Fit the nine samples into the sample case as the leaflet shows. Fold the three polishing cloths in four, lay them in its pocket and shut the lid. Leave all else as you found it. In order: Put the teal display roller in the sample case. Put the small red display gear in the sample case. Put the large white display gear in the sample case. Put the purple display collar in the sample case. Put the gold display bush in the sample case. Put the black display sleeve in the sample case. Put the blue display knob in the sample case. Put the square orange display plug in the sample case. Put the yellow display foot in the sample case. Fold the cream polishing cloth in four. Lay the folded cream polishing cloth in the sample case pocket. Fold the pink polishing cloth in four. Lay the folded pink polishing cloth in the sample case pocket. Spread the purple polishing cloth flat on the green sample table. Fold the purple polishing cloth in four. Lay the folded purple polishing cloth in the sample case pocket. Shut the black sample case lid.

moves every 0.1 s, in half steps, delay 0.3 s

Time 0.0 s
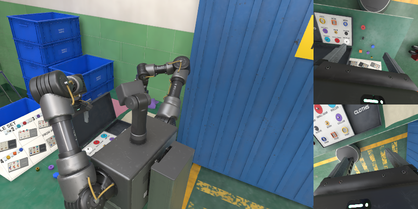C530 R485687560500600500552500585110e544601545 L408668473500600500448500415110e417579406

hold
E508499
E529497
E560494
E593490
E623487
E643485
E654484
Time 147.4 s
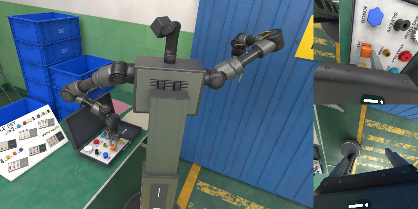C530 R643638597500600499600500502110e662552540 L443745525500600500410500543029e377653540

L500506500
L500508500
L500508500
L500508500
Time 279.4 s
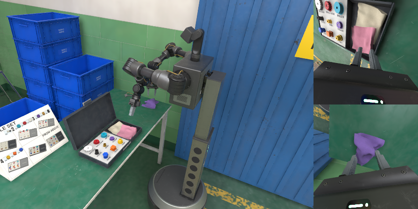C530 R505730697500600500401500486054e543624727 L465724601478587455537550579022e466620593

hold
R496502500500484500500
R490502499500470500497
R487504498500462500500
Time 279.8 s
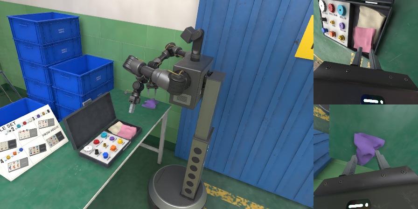C530 R505730697500600500401500486054e543624727 L465723602479587455537550579022e466620593

R487504498500464500500
R487506498500462500500
R489504497500462500495
R490504499500462500500e495508496
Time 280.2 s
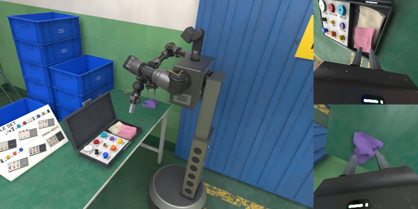C530 R503731696500600500405500469051e542624726 L465723602479587455537550578022e466620593

R488504500500464500500e499516498
R488504500500464500500e496516497
R487504498500462500496e489504492
R487506498500462500500
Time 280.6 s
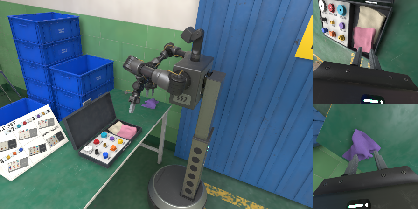C530 R501732696500600500418500443046e540626725 L465723602479587455537550578022e466620593

R486502499501464502500
R487504498501464502500
R488504500500462500496
R488504500500462500500e489506492
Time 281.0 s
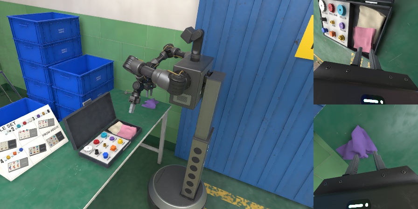C530 R498733696500600500435500424042e538626724 L465723602479587455537550578022e466620593

R487504498500464500497e495514496
R489504497500464500500
R489504497500464500500
R487504498500462500500
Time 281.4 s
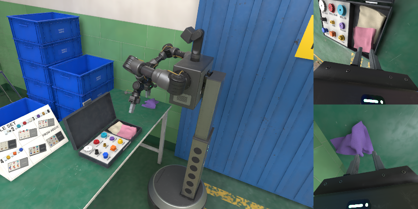C530 R496734696500600500458500409035e536627722 L465723602479587455537550578022e466620593

R488504500500462500500
R490508499500462500500
R495510498500462500497
R495512498500462500500e498510497
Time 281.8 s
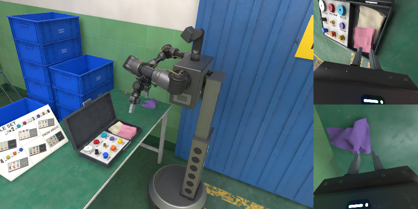C530 R493735695500600500482500402035e534627721 L465723602479587455537550578022e466620593

R496512500500462500500
R495512498500462500500e498512497
R495512498500462500500e502516499
R495512498500462500500
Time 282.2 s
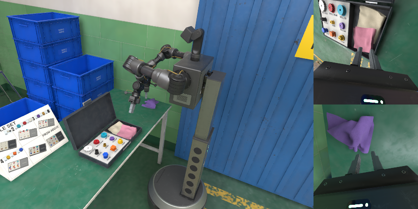C530 R492737695500600500510500400032e533629719 L465723602479587455537550579022e466620593

R497512499500462500497
R495512498501462502500
R495512498501462502500e492508493
R495512498500462500500e494510494
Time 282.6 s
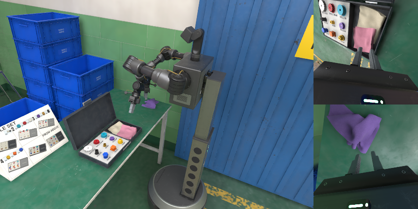C530 R491739695500600500536500407032e532631719 L465723602479587455537550578022e466620593

R495512498500460500500e498516497
R495512498500462500500
R497512499500462500500
R495510498500462500500e497506495
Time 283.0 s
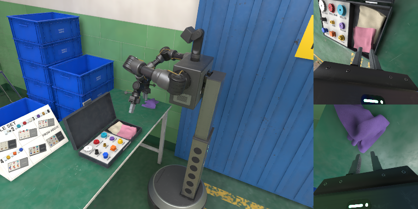C530 R490742695500600500559500419029e531633717 L465723602479587455537550579022e466620593

R495512498500462500497e497516495
R495512498500462500500e497516495
R497512499500464500500
R497506499500476500500
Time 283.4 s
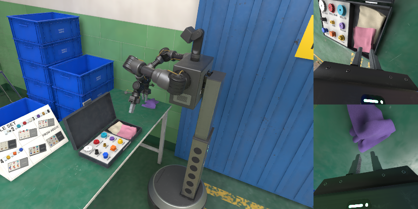C530 R489744695500600500579500438029e530635716 L465723602479587455537550578022e466620593

hold
hold
R500500500
hold
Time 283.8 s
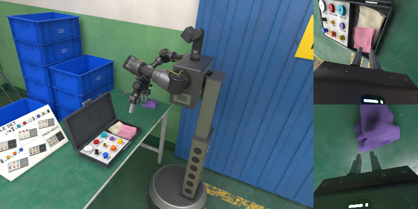C530 R488746694500600500590500456026e529636715 L465723602479587455537550578022e466620593

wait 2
R500520500
R502540499
R502554499e500546488
R500552500501500502500e507552492
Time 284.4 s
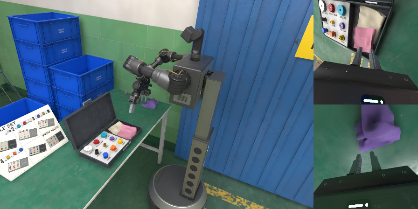C530 R488746695500600500590500456026e529637715 L465723602479587455537550578022e466620593

R500540500
R502524499
R500516500
R502516499
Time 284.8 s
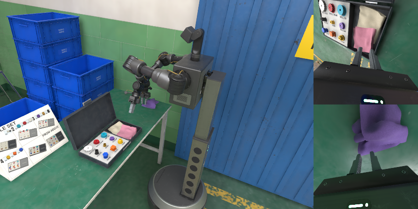C530 R488756694500600500590500456026e530646713 L465723602479587455537550578022e466620593

hold
hold
R500504500
hold
